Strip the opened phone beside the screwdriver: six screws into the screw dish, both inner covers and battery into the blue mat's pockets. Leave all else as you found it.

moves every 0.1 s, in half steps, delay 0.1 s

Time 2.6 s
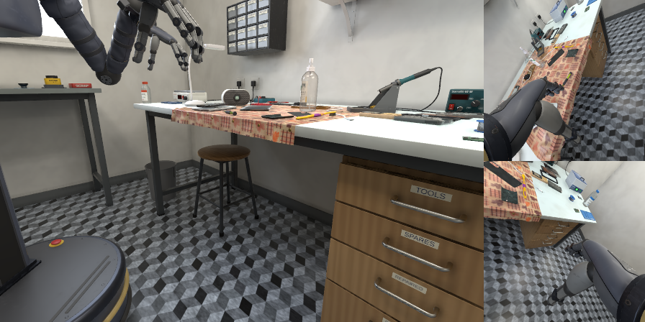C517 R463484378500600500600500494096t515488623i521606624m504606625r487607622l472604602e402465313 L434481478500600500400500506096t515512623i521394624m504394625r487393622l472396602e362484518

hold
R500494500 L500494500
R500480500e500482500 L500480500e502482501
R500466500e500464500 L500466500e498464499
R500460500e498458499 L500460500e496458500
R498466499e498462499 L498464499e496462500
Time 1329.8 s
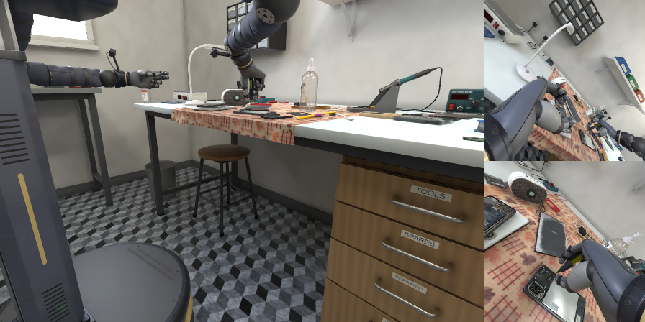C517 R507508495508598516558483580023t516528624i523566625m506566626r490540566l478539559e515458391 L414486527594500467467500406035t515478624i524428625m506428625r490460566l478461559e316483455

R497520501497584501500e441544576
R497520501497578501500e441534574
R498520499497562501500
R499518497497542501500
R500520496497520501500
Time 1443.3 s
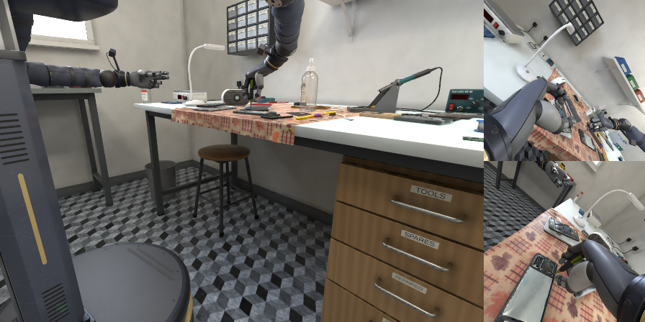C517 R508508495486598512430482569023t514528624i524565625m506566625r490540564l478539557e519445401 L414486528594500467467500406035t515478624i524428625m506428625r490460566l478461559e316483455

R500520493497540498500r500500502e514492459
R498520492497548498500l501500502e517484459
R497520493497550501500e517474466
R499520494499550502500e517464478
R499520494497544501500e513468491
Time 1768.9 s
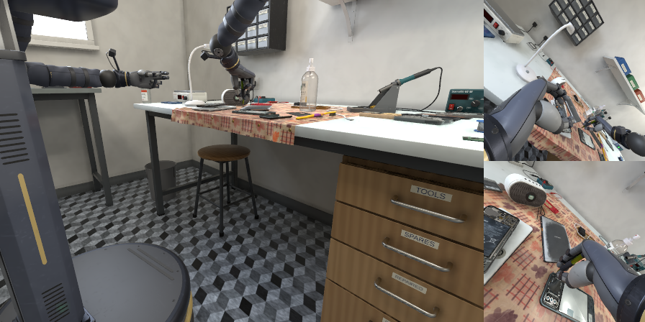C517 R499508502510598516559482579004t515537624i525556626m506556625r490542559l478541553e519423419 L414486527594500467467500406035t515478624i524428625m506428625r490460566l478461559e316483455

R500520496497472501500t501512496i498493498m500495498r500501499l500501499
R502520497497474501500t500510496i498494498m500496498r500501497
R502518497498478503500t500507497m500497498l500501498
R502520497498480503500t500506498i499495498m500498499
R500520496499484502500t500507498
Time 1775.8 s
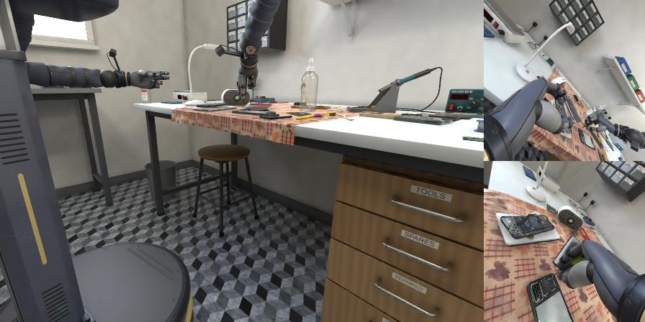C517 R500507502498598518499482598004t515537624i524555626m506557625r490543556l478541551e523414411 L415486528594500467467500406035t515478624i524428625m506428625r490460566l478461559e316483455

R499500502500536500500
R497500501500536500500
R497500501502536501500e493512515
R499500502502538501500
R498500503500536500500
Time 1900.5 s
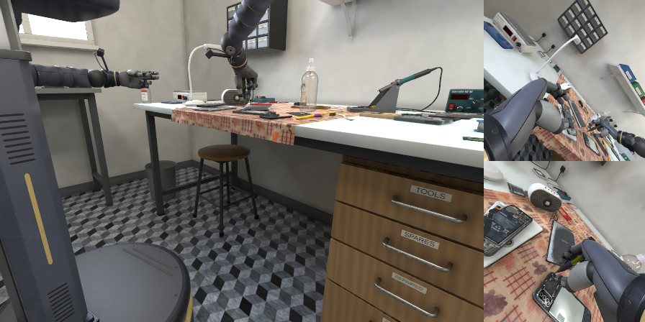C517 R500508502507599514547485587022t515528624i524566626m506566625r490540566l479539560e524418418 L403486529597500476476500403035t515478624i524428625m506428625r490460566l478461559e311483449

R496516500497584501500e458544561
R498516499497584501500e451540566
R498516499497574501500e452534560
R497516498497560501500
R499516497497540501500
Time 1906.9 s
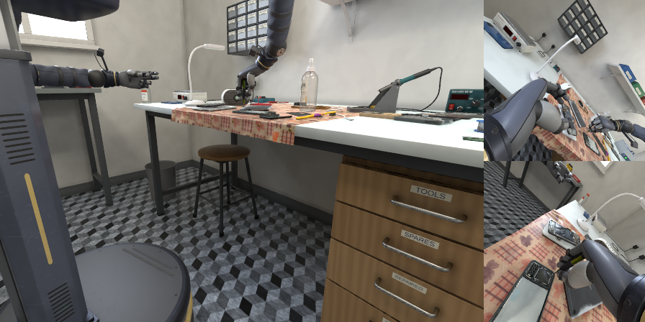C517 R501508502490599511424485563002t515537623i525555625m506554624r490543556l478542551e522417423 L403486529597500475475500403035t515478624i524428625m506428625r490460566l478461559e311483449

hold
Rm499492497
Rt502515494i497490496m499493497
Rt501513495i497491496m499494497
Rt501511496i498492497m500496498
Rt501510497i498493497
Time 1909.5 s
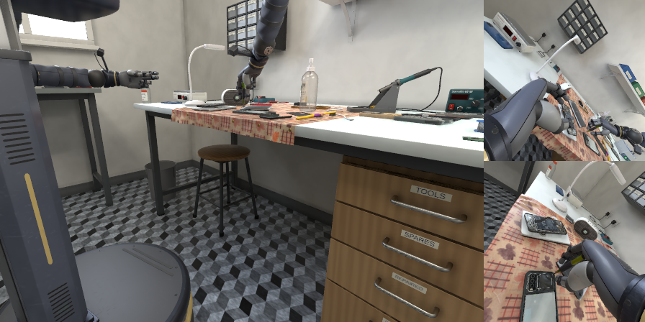C517 R501508502496599514468485594023t514528625i524566625m507566626r490541565l478539559e525411417 L403486529597500475475500403035t515478624i524428625m506428625r490460566l478461559e311483449

R498516496500584500500e500538500
R500516493497584501500e499566497
R498516492494582501500e490570512
R496516495496582500500
R496516500497584501500
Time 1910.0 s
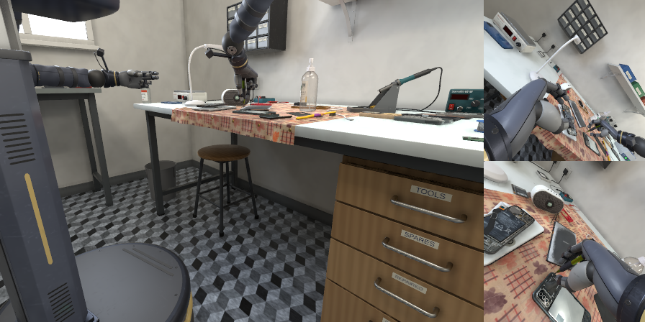C517 R500508502507599513544485589023t514528625i524566625m507566626r490541566l478539559e524419418 L403486529597500475475500403035t515478624i524428625m506428625r490460566l478461559e311483449

R496516500497584501500e457542563
R497516498497582501500e451538566
R498516499497570501500e454538553
R498516499497554501500e462528540
R499516497497532501500
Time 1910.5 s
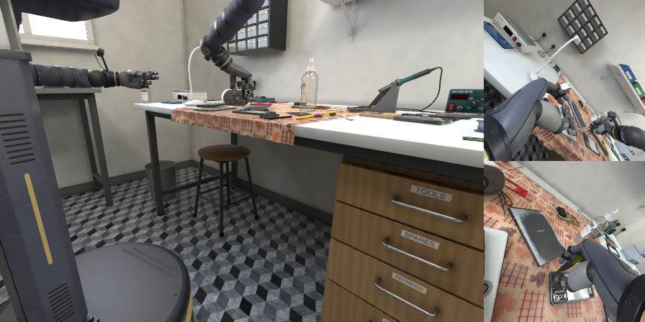C517 R500508503514599506592485535023t515528625i524566625m507566626r490541566l478539559e513429433 L403486529597500475475500403035t515478624i524428625m506428625r490460566l478461559e311483449

R500516496497514501500
R500516496497504501500
hold
hold
hold
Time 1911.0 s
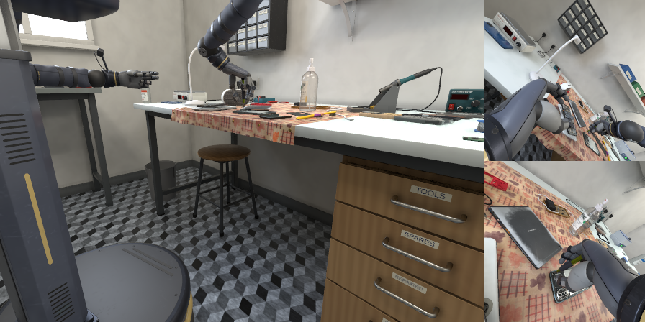C517 R499508503515599503597485521023t514528625i524566625m507566626r490541566l478539559e510430436 L403486529597500475475500403035t515478624i524428625m506428625r490460566l478461559e311483449

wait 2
Rt501506500i500495500m500494500
hold
Rt500506500i500495500m500494500
Rt500506500i500495500m500494500
Ri500495500
Rt500502499i500499499m500499499
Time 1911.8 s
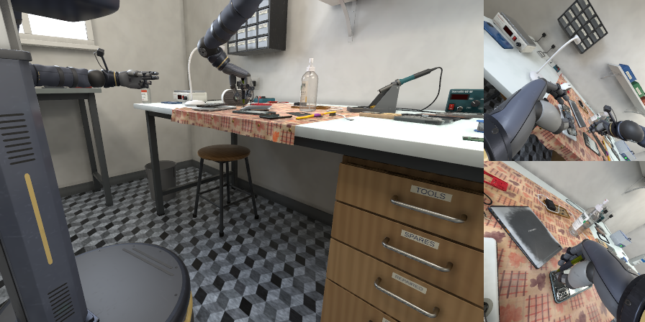C517 R499508503515599503597485521010t515535625i524560626m507559626r490541566l478539559e510430436 L403486529597500475475500403035t515478624i524428625m506428625r490460566l478461559e311483449

Rt500506498i499498499m499497498r500500499
Rt501511496i499496498m499495497r500500497l501500497
Rt502516494i499492497m499492496
R500518496t502517493i499491497m500492496r500500497
R500520496499498502500t502517493i498490497m500492496r500500497l501501498
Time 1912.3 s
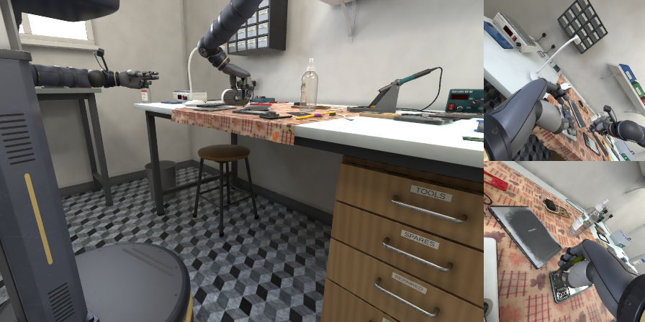C517 R499508503515599503597485521004t515538624i524559625m506556625r490540563l479539557e510430436 L403486529597500475475500403035t515478624i524428625m506428625r490460566l478461559e311483449

R500520496499492502500l501501498
R500520496497488501500r500500497l500500498
R502520497496484502500m499493497l500500498
R503520495498480503500r500501497l500500498
R502520494499476502500
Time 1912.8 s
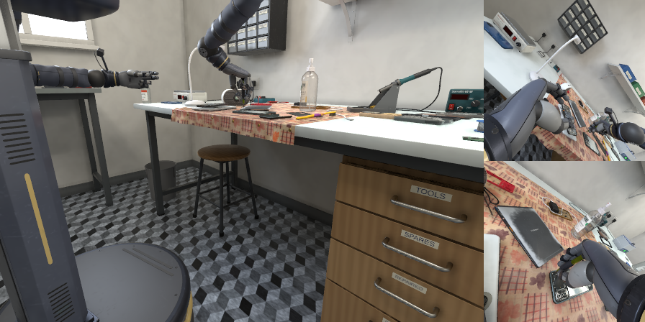C517 R499508503515599504594485529003t515539624i524558625m506555624r490540560l479540554e512430435 L403486529597500475475500403035t515478624i524428625m506428625r490460566l478461559e311483449

R502520494497472501500r500501498l500501498
R503520495497468501500
R503520495496464502500t501517493i498490496r499501498e521486475
R504520493496462502500
R504520493499460502500
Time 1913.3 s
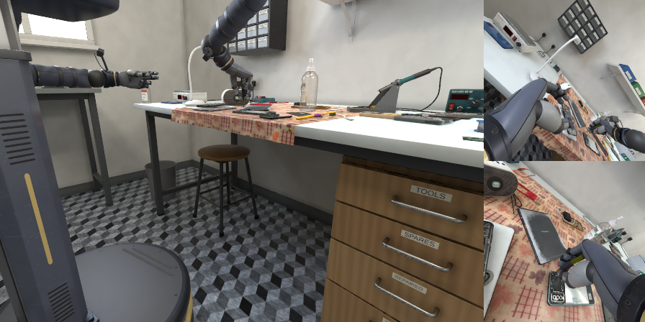C517 R500508502513599508583485554002t515539624i524558625m505554624r490542557l478541551e517426429 L403486529597500475475500403035t515478624i524428625m506428625r490460566l478461559e311483449

R503520492499460502500
R503520492497460501500m500496498r500501500l500501500
R503520495497460501500e515490474
R503520495496460502500e513486475
R506520494496460502500e512486477
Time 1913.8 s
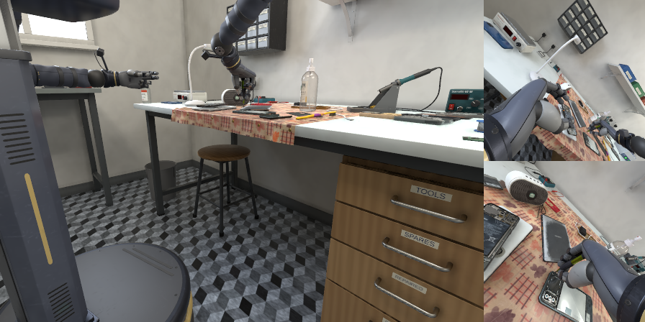C517 R500508502510599512557484581002t515539623i523558625m505554624r490543556l478542551e522422421 L403486529597500475475500403035t515478624i524428625m506428625r490460566l478461559e311483449

R506520494497460501500
R503520495497460501500
R505520496497460501500
R505520496499460502500
R505520496499460502500
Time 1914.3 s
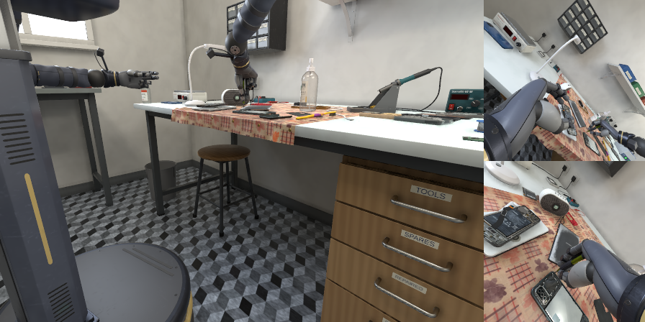C517 R500508502505599514523485596002t515539623i523558625m505554624r490543556l478542551e525417415 L403486529597500475475500403035t515478624i524428625m506428625r490460566l478461559e311483449

R505520496497460501500
R505520496497460501500
R504520498497460501500
R504520498497460501500
R504520498497460501500
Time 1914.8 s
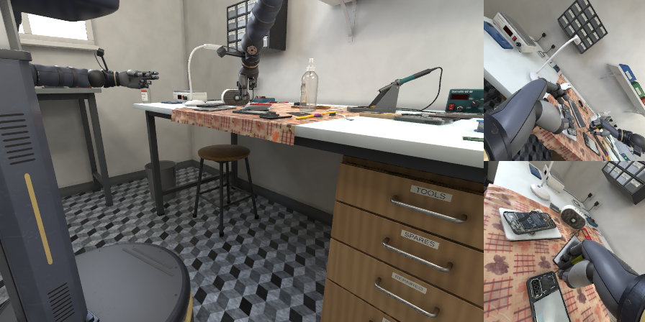C517 R501508502499599516486485598002t515539623i523558625m505554624r490543556l478542551e526413414 L403486529597500475475500403035t515478624i524428625m506428625r490460566l478461559e311483449

R504520498497460501500
R504520498497460501500
R504520498497462501500
R504520498497462501500i498489496m501497499e492520516 Le500500500
R501520498497464501500e494528510
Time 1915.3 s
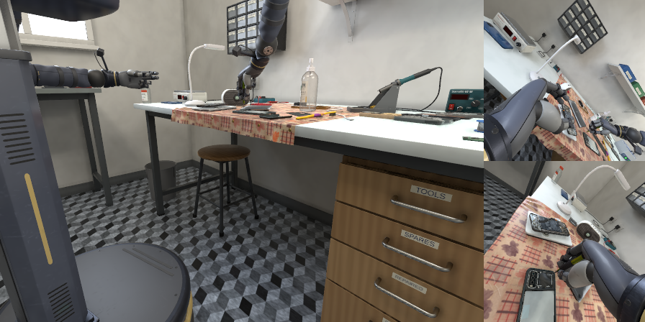C517 R501508502494599514452485586002t515539623i523558625m505554624r490543556l478542551e523409420 L403486529597500475475500403035t515478624i524428625m506428625r490460566l478461559e311483449

R501520498497468501500e495532508
R501520498498472499500e495530508
R499520497498476499500e496532507
R499520497497480501500e495530508
R500520496497484501500e496528507
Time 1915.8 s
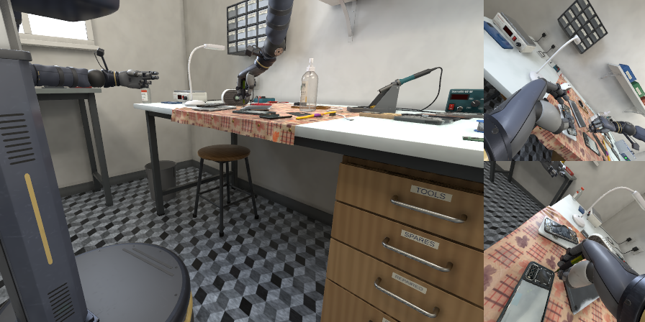C517 R501508502491599512429485569002t514538624i524557625m506554624r490543556l478542551e522415422 L403486529597500475475500403035t515478624i524428625m506428625r490460566l478461559e311483449

R500520496497488501500
hold
hold
hold
R499518497
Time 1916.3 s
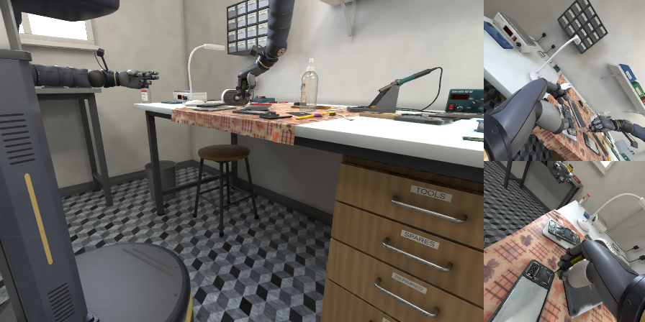C517 R502508502489599510424485563002t514539623i524557625m506555625r490543556l478542551e522417423 L403486529597500475475500403035t515478624i524428625m506428625r490460566l478461559e311483449

R499516497t501513495i498492497m500497499
Rt500504499i499497499m500499500e500514496
Rt500499500i500501500m500501500
Rt500498500i500502500m500502500
Rt500497500i500503500m500504500
Rt500496500i500504500m500505500
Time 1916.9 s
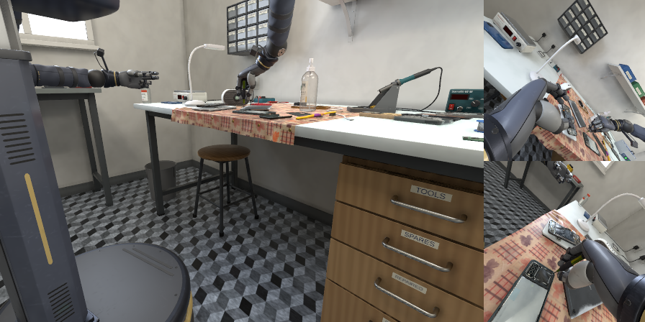C517 R501508503489599510424485563007t514536624i524560625m506556625r490543556l478542551e522418422 L403486529597500475475500403035t515478624i524428625m506428625r490460566l478461559e311483449

Rt501493500i500507500m500510500r500499502l501498502
Ri500505500r500498506l500499502
Rm500505500r500499504l501498505
Rr500499503
R502516497498502499500r500500502l500499503
